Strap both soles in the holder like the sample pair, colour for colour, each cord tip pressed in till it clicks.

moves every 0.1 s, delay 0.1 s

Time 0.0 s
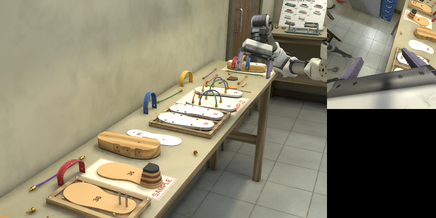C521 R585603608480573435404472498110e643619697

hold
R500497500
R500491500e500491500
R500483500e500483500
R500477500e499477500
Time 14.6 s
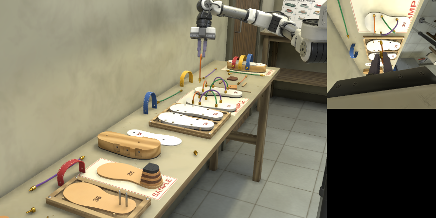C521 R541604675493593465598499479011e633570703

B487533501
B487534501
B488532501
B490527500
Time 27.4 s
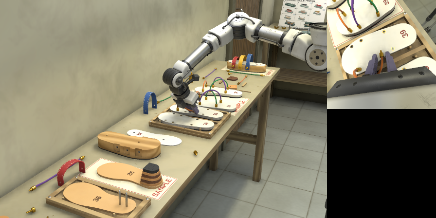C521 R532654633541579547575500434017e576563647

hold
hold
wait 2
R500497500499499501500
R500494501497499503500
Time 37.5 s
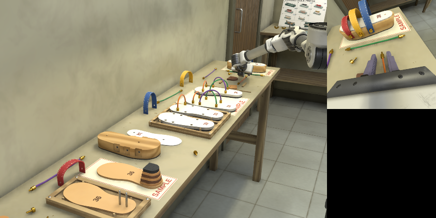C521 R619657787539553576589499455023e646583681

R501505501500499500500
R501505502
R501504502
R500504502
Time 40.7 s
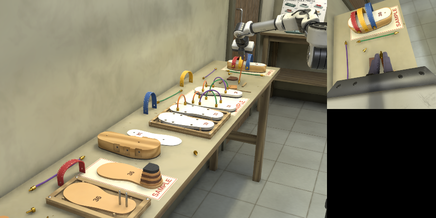C521 R612629774526580555590500457011e657563678

R482453468488498506500
R481457466490499504500
R478463463491498503500
R476471459492498503500e504489495
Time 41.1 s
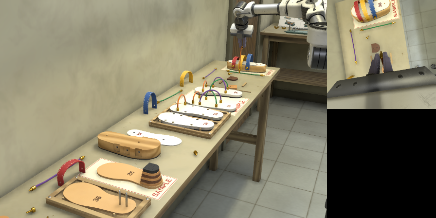C521 R604609760518589541591500459011e660551675

R475478456492498503500e505495497
R473488453491498504500e504505501
R470494450490498504500e501508503
R469500448490498504500e498506503
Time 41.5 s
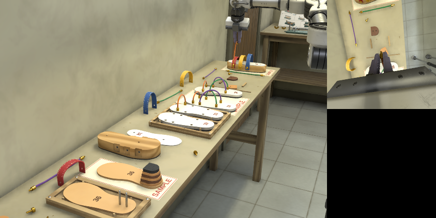C521 R593601740512594531593501462011e662548673

R468502446490497504500e495504503
R468503446490497503500e493503502
R468503446489498503500
R468503446489498504500
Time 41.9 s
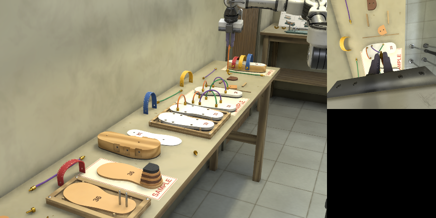C521 R579601717506598517594500466011e661550674

R468503446489497504500
R468502446489497503500
R468503447489497503500
R468503447490498503500
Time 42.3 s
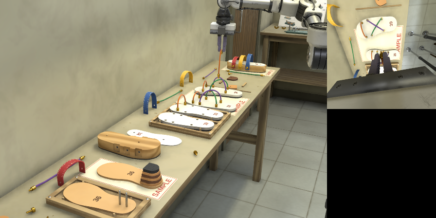C521 R566602694501600502595500470011e655551676

R468503447490498503500
R468503447490497503500
R468503447489497504500e475512504
R468503448489497504500e473515504
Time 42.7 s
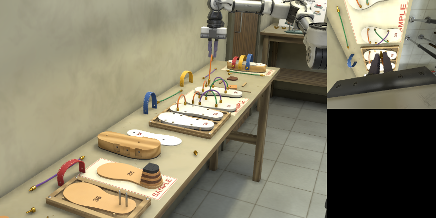C521 R551604670497599487597500474011e645554677

R469503450490497503500
R472503454491498502500
R476503459492498502500
R480502467493498502500
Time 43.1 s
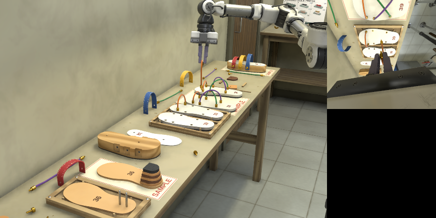C521 R539605649494596473597500477011e633559678

R485502475495499501500
R489501483496500501500
R493501489
R497500495
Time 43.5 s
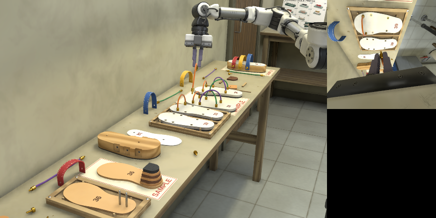C521 R533606639493594466598500479011e625561677

hold
hold
hold
B500502500
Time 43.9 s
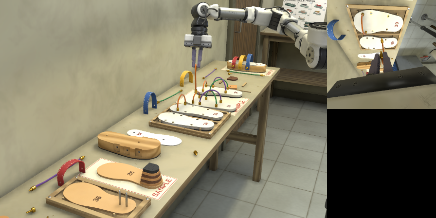C521 R532606638492594466598500479011e625561677

B500509500
B500519500
R499500499500499500500 B500526500
B500526500
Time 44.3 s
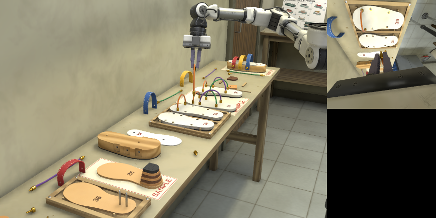C521 R530606633492594466598500479011e623561673

B500520500
R501500501 B500510500
hold
hold
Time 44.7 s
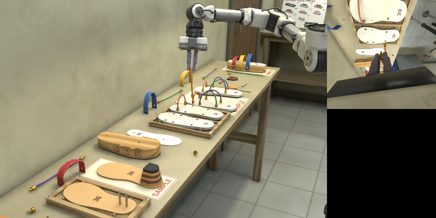C521 R526606626493594466598500479011e619561665

hold
hold
hold
hold
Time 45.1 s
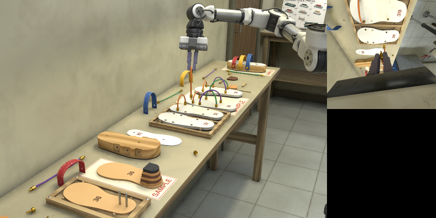C521 R527606627493594466598500479011e619561666

hold
hold
hold
hold
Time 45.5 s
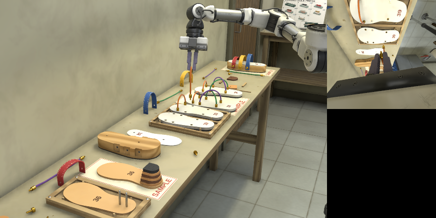C521 R527606627493594466598500479011e619561666

hold
hold
hold
R500501500
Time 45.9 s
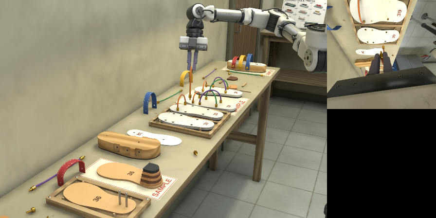C521 R527606627493594466598500479011e619561666

R500503500
R500506500
R499508500
R499509500
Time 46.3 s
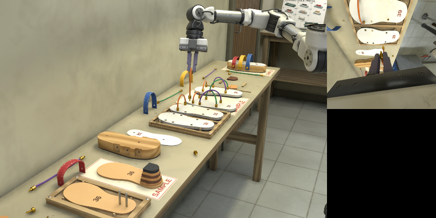C521 R527608627493594466598500479011e619562666

R499510500
R499511500
R499512500
R499512500
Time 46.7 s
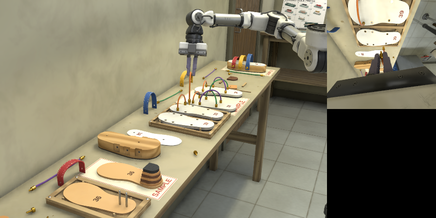C521 R526612627493594466598500479011e619564666

R499512500
R499512499
R499511500
R499511500
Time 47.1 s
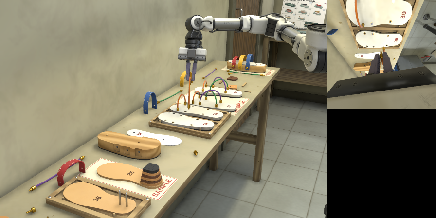C521 R526618627493594466598500479011e619566667

R499512500
R499512499
R499511500
R499511500
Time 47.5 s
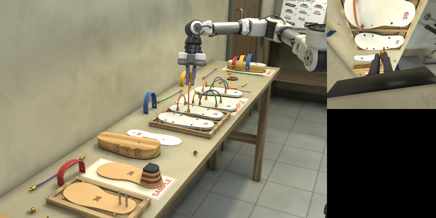C521 R526622627493594465598500479011e618569667

R499511500
R496512498499500500500
R491513496498500500500
R484515493496500501500
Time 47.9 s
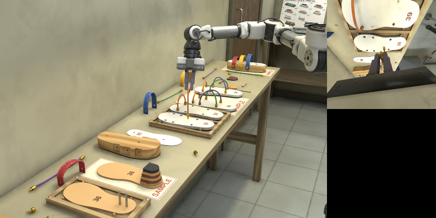C521 R524628626493593465598500480011e617571667

R477516490494500502500
R472517487492500502500
R469519486491500502500
R471521487492500502500
